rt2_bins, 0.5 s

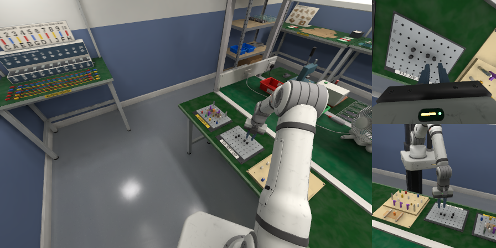R 674 -13 833, 0 0 -100, -19 -98 0, 21. Base. Camera 0 175 1551, 66 22 -72, 31 -95 0

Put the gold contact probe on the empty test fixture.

0 69 66 128 128 128 128 207 128 128 128
